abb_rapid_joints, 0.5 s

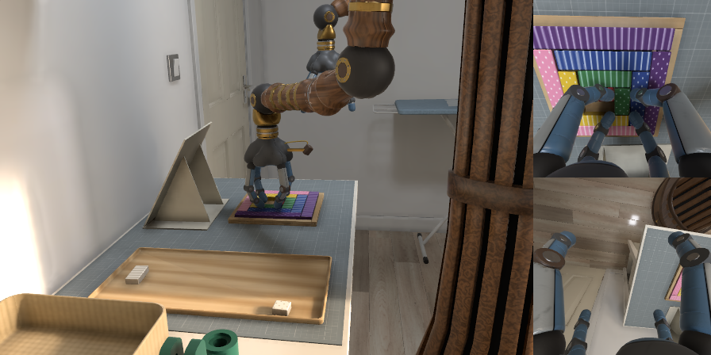R joints 44 78 -122 95 73 -60 -31, 635 -239 248, 0 0 -100, 0 100 0, 195, tips 0 -110 179, 109 0 179, 0 109 179, -109 0 179. L joints -52 -5 38 87 3 -84 7, 490 163 40, -1 0 -100, -99 13 1, 45, tips 0 32 179, 32 0 179, 0 -32 179, -32 0 179. Torso joints 689. Base. Camera -465 1013 490, 72 -63 -29, -67 -74 -4
T_ROB_R: MoveAbsJ [44.4,77.8,-122.0,95.0,72.7,-60.0,-31.2], vmax, fine, tool0;
T_ROB_R: g_MoveTo 195.4;
T_ROB_R: Set_thumb [0.0,-109.6,178.9];
T_ROB_R: Set_index [109.4,0.0,179.0];
T_ROB_R: Set_middle [0.0,109.4,179.0];
T_ROB_R: Set_ring [-109.4,0.0,179.0];
T_ROB_L: MoveAbsJ [-52.3,-4.7,37.9,86.6,2.9,-83.5,6.6], vmax, fine, tool0;
T_ROB_L: g_MoveTo 45.2;
T_ROB_L: Set_thumb [0.0,32.5,178.8];
T_ROB_L: Set_index [31.9,-0.2,178.7];
T_ROB_L: Set_middle [-0.1,-32.3,178.6];
T_ROB_L: Set_ring [-32.2,0.0,178.6];
Set_torso [689.4];
Set_base [0.0,0.0,0.0];

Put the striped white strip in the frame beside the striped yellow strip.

T_ROB_R: MoveAbsJ [44.4,77.8,-122.0,95.0,72.7,-60.1,-31.1], vmax, fine, tool0;
T_ROB_L: MoveAbsJ [-51.8,-6.3,37.9,91.3,3.8,-87.0,4.3], vmax, fine, tool0;
T_ROB_L: g_MoveTo 46.4;
T_ROB_L: Set_thumb [0.0,32.8,178.9];
T_ROB_L: Set_index [32.7,-0.1,178.8];
T_ROB_L: Set_middle [-0.3,-32.9,178.4];
T_ROB_L: Set_ring [-32.7,-0.2,178.4];
Set_base [0.1,-0.2,0.0];
